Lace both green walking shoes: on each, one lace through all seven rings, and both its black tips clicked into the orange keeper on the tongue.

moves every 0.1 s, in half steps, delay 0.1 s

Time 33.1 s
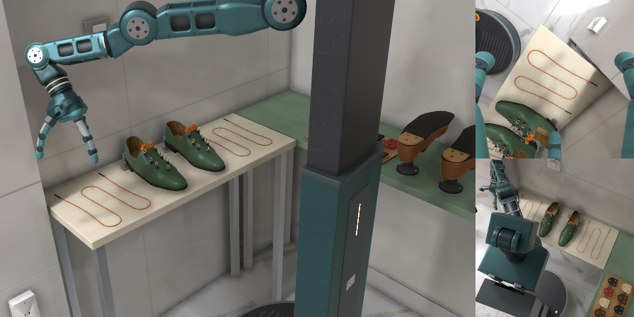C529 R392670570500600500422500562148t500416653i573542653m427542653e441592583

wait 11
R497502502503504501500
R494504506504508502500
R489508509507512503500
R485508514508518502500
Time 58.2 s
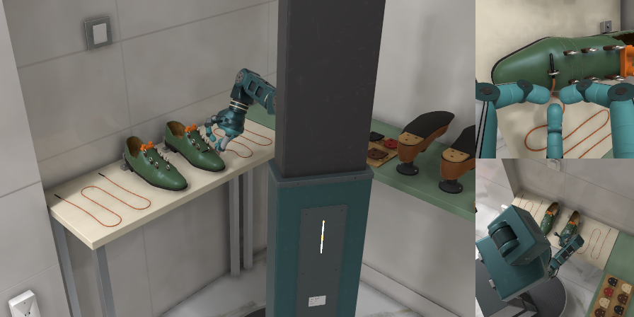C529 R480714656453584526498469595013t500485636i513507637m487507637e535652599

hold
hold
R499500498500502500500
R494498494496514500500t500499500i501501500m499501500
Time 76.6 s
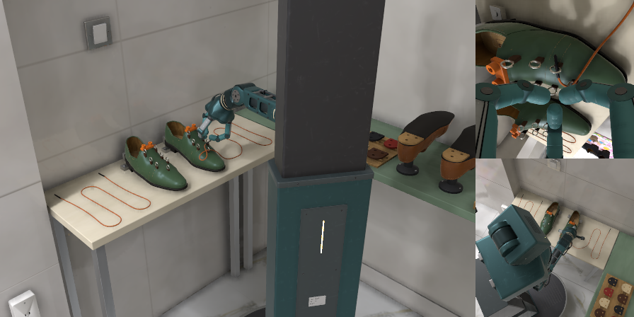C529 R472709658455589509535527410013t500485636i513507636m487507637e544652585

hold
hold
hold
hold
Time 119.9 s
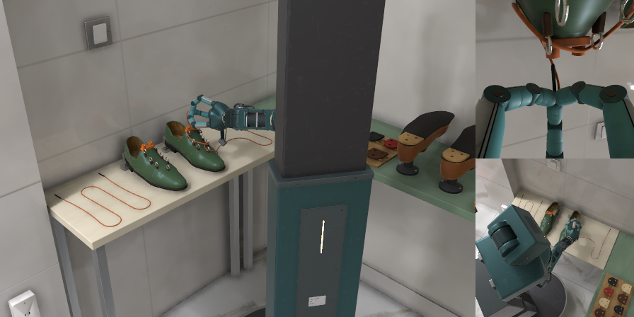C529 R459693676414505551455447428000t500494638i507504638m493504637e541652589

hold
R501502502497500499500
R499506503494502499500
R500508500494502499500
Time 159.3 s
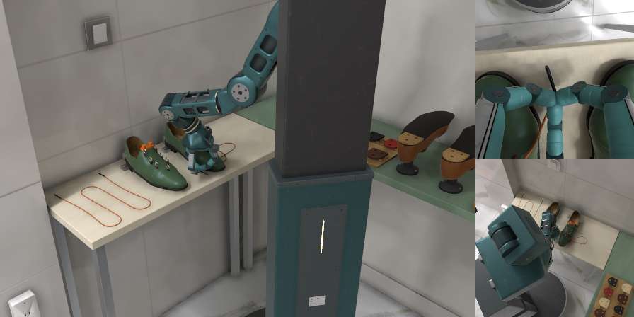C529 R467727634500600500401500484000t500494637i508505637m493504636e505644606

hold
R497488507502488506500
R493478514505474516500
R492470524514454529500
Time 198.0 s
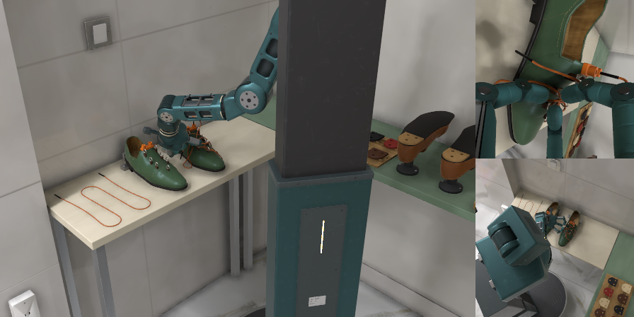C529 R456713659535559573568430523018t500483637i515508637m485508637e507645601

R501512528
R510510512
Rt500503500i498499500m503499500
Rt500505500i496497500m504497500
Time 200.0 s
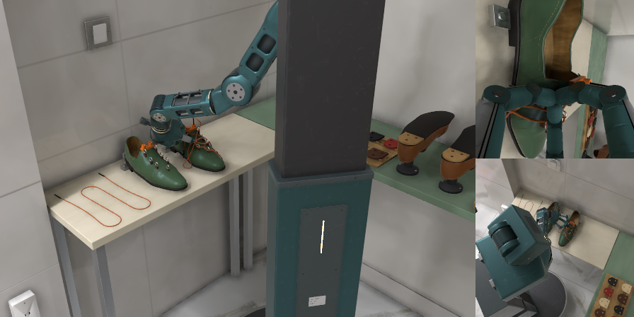C529 R453711664541557572575435509000t500494638i507504639m493504639e501642604

hold
hold
hold
hold
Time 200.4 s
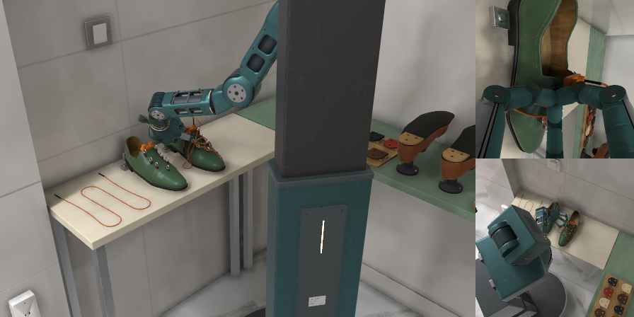C529 R453709663540557572575435509000t500494638i507504639m493504639e502643603

hold
R500496500
R496484493
R491470482497502502500
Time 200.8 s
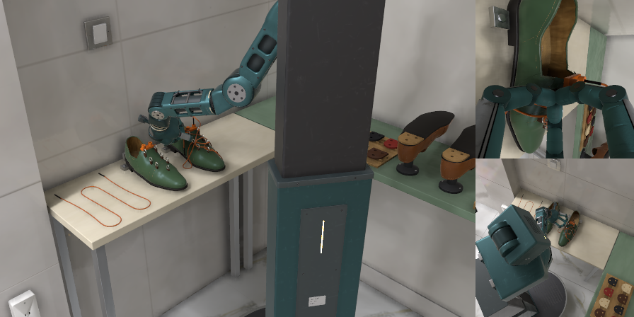C529 R453709663541557572575434509000t500494638i507504639m493504639e502643603

R496456464487506509500
R506454451476508518500
R524464442466512524500
R540480441459516532500
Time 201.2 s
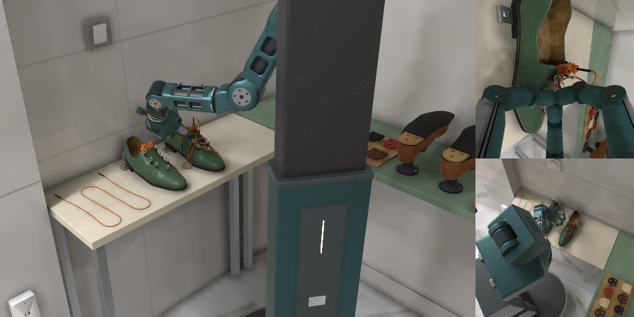C529 R452701656539565565579440513000t500494638i507504639m493504639e506645601

R550490441453518535500
R552492440452516536500
R548486438455516537500
R546480439456516535500
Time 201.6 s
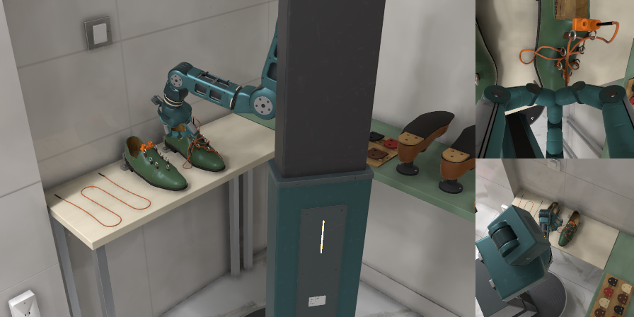C529 R461699643526589537592466518000t500494638i507504639m493504639e522650598

R545488440455516534500
R541500445460514531500
R528520463473512520500
R514532481487506509500
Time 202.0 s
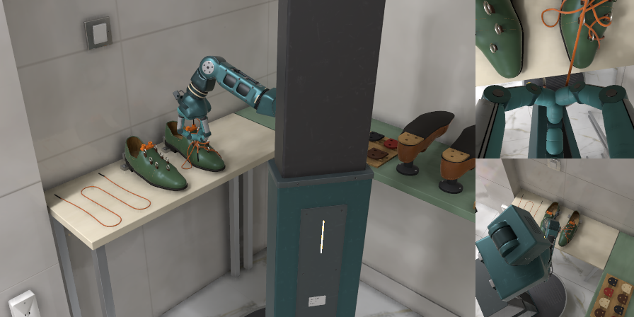C529 R469697630504600507599495514000t500494638i507504639m493504639e537653592

R504526495494502502500
hold
R498502501
R500502500
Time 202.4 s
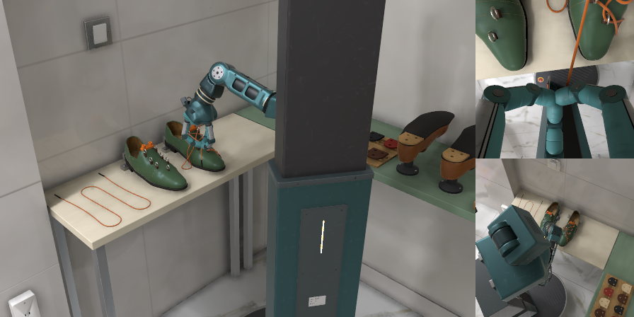C529 R471701628500600500599500511000t500494638i507504639m493504639e540653590

R502514499
R500526500
R500536500
R498540501
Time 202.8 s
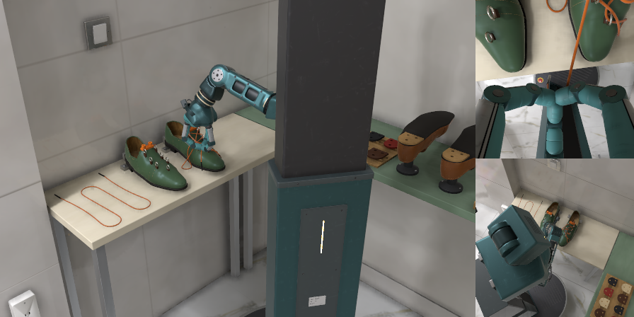C529 R471704628501600500599499511000t500494638i507504639m493504639e540653590

R494540506
R487534513
R474526526501500502500
R465524537
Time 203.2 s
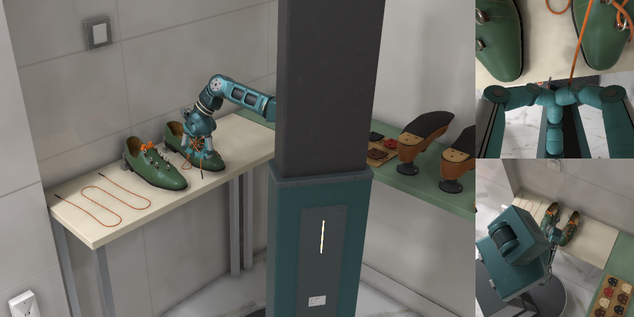C529 R470712629501600500599499511000t500494638i507504639m493504639e539653591

R459522543
R459522543
R465520537
R472516530
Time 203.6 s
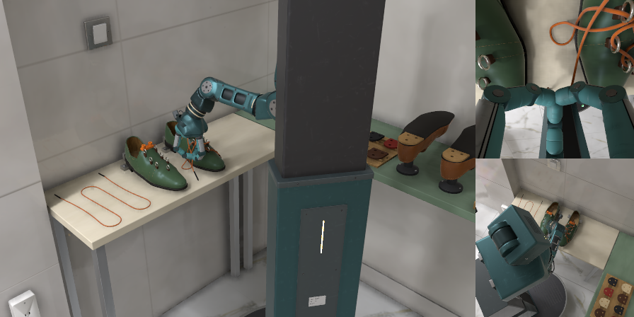C529 R462717637500600500599500511000t500494638i507504639m493504639e531652598

R485508517t500506494i491495491m510494491
Rt500498497i499499495m501499495
Rt500492499i505503498m495503498
Rt500492500i506503499m494503499
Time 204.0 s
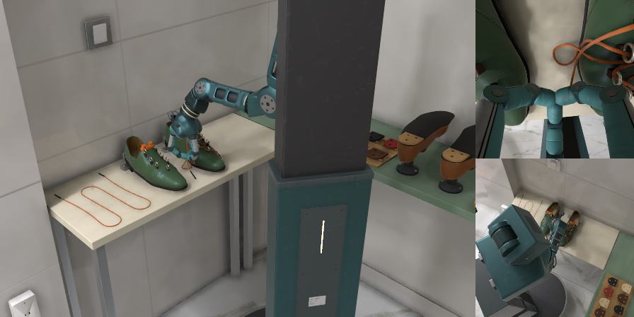C529 R458719641500600500599500511000t500493637i508504638m493504638e526651602

Rt500494500i506503500m494503500
Rt500498500i502501500m497502500
Rm499500500
hold
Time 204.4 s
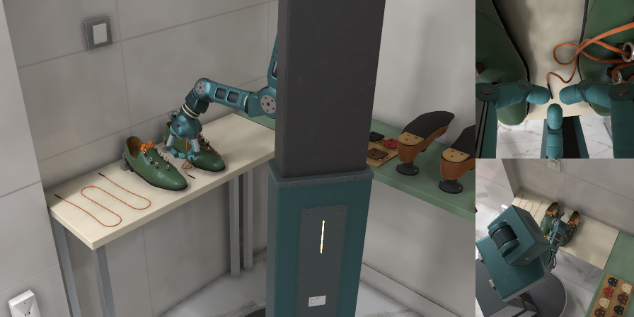C529 R458719641500600500599500511014t500485636i513508636m487508636e526651602

hold
hold
R499486498502496499500
R499474498504488500500
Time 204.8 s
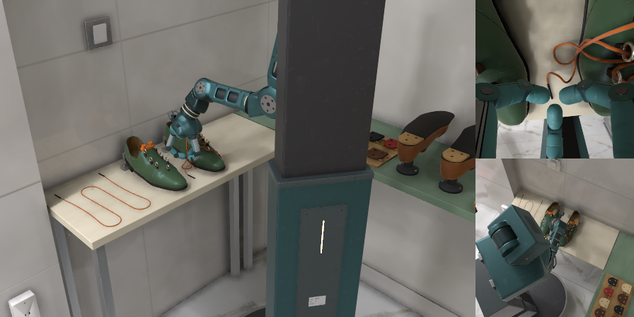C529 R458719641500600500599500511014t500485637i513507636m487508636e526651602

R500480496510456501500
R499494491516424499500
R500506493521402499500
R498514494519396500500
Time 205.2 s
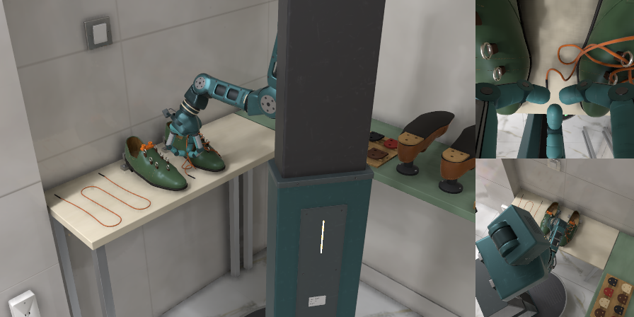C529 R458715640499600507592498539014t500485637i513507636m487508636e526651602

R500516496517392501500
R501516497516392499500
R500514500517392496500
R500512500517392494500
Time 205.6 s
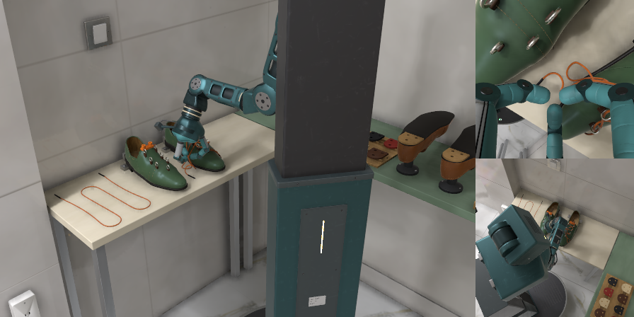C529 R458718639490598517541489591014t500485637i513507636m487508636e522650605

R500510500516390492500
R500510500516392492500
R500508500515392490500
R500506500516392487500
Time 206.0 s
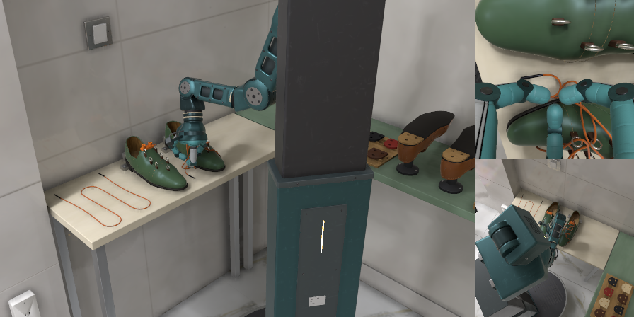C529 R458721639481597517467477591014t500485637i513507636m487508636e516647608

R500506500515392486500
R499506498514392484500
R498506497511392481500
R496504498508392478500
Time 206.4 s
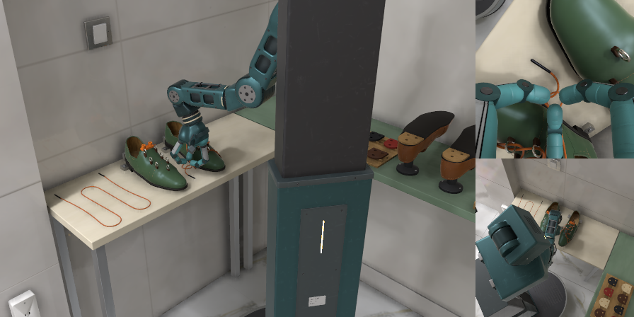C529 R458722639479597511412476540014t500485637i513507636m487508636e510646608

R497506495504392473500
R497508495501398473500
R497512495498420475500
R497512495497446481500
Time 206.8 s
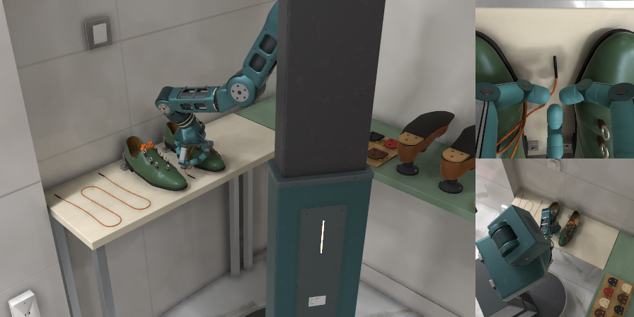C529 R458724638491600502406492467014t500485637i513507636m487508636e504643606

R498510497498472489500
R502504499500490496500
hold
hold
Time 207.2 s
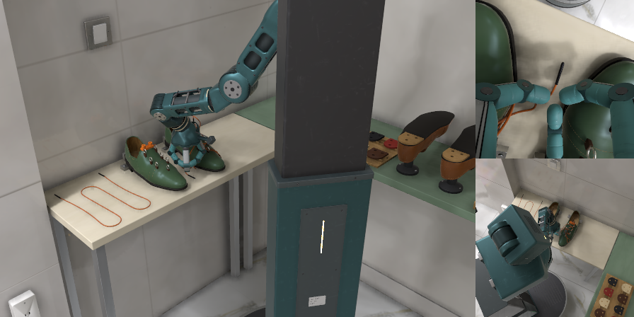C529 R458726637500600499417500444014t500485637i513507636m487508636e500641606

hold
R499506498e500506500
R497512499e500512500
R498512501e500512500
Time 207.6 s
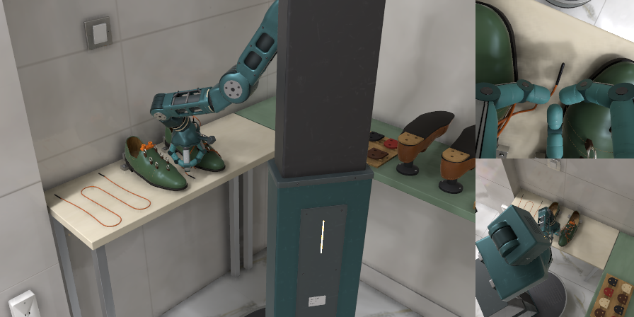C529 R458726637500600500417500444014t500485637i513507636m487508636e500641606

hold
hold
R502500499
hold
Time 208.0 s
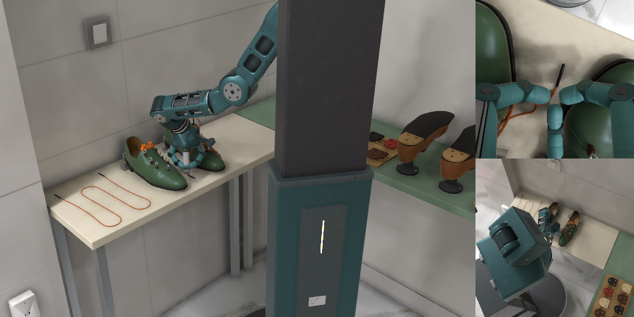C529 R457727638500600500417500444014t500485637i513507636m487508636e499643606

hold
R500506500497502502500
R502512499494502502500
R502520499498500501500
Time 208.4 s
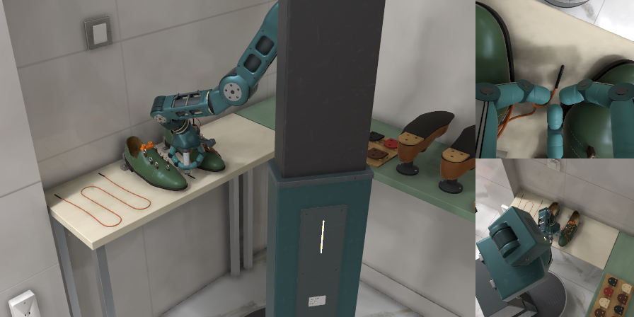C529 R458728637499600498417498445014t500485637i513507636m487508636e499643606

R499526498503500501500
R499526498
R499518498502500499500
R500510500
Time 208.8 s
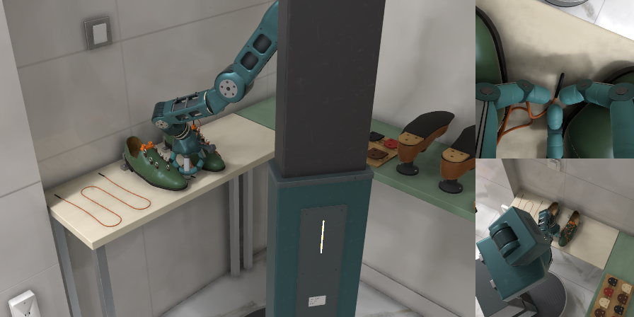C529 R458733637499600499417499445013t500485637i513507636m487507636e497641607

hold
hold
Rt500505500i496498500m503498501
hold
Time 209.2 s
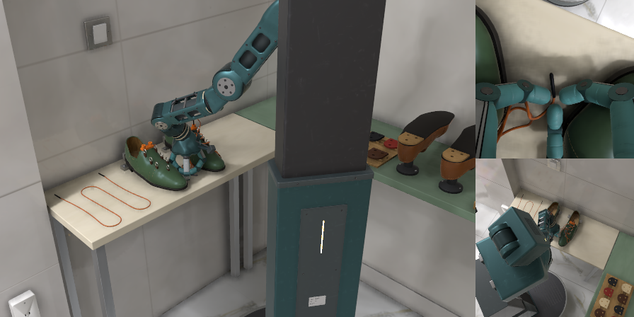C529 R457733637499600500417499445012t500485636i513507636m488507635e495640608

Rt500504500i496498500
Rt500504501i496498501m502499502
Rt500504501i496498501m502499502
Rt500504501i499499501m502499502
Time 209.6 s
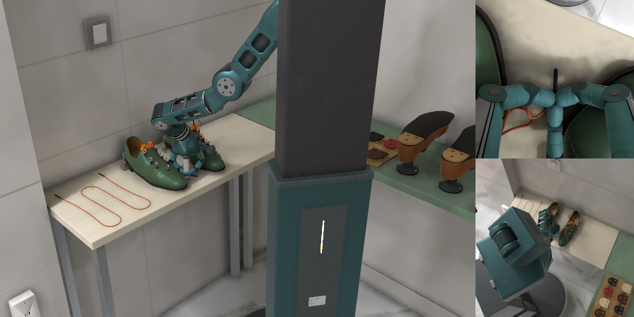C529 R457733637499600500417499445002t500492636i508505636m492505635e495640608

Rt500499500i501500500m503498501
Rt500503498i496498497m502499499
Rt500504497i494496496m504498497
R503506498t500505497
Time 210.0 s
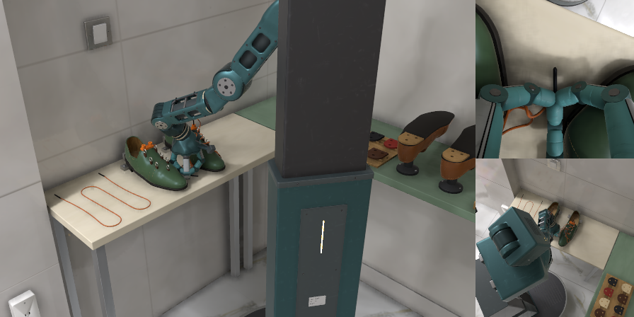C529 R457733637499600499417499445000t500492636i507504636m493504635e495640608

R503500498i493496496m504498498
R503488498t500505497i493496495m505497497
R502476499t500506496i492496494
R500466500m506497496
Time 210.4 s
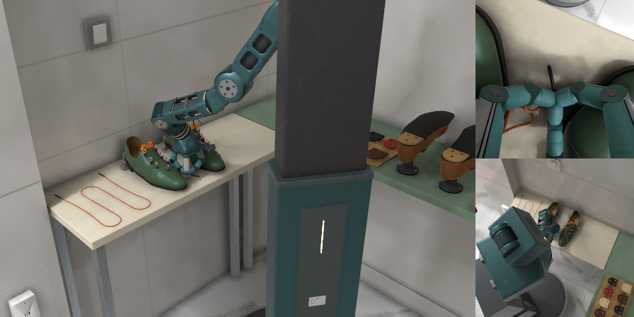C529 R457732637499600499417499445000t500492637i507504637m493504635e496641607

R500470500i493496495m505497496
hold
hold
hold
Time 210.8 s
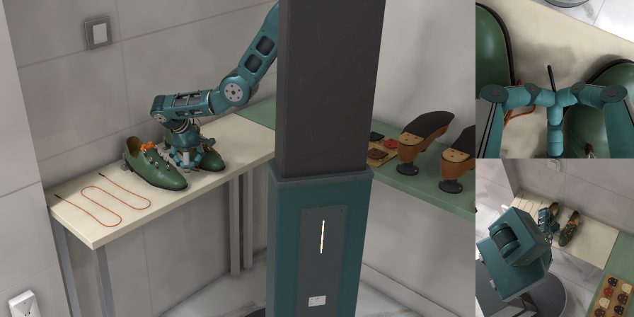C529 R458727637499600499417499445000t500493637i507504637m493504635e500643606

hold
Ri492496494
hold
R500488504505504504500
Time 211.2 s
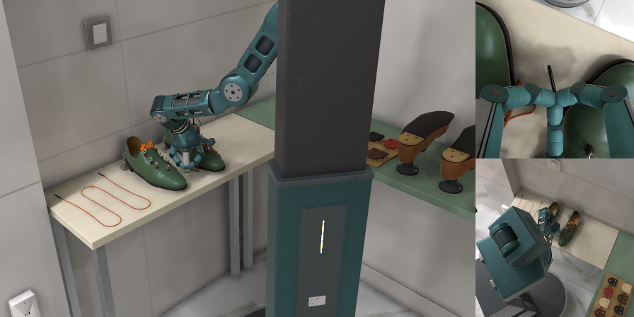C529 R457727637500600499417499445000t500493637i507504637m493504635e500643606

R499474513514510510500i492495494m506497496
R497462525530522521500m506496495
R496452538546536534500t500507495
R498446549558544546500i491495493m507496494
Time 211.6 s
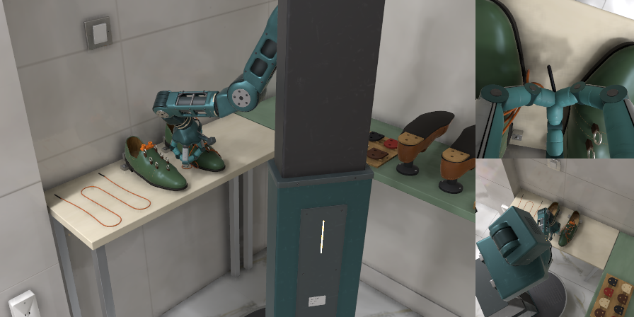C529 R457721641490598514411498454000t500493637i507504637m494504636e505646604

R499446550561546551500
R498448552562544555500
R495448551560542556500
R492448550561540558500
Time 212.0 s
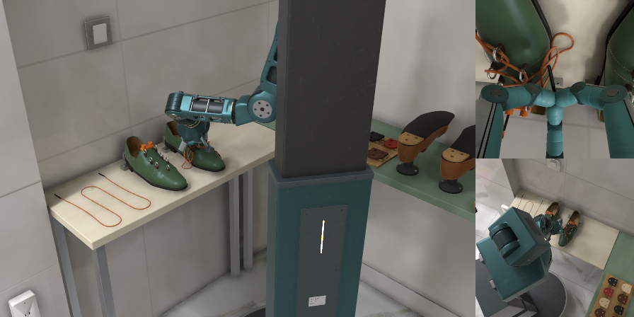C529 R456710653469575559405477478000t500493637i507504637m494504636e518652597

R489446550561538561500
R492446550561532561500
R497448554560528559500
R505464552548520548500
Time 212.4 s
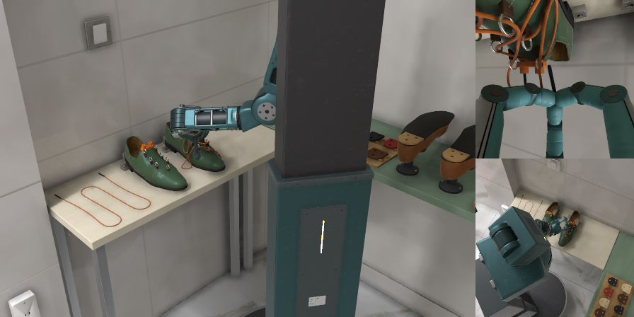C529 R454697664466528590417447485000t500493637i507504636m494504636e521652595

R515484545528512529500
R516496528511506514500
R510500512
hold
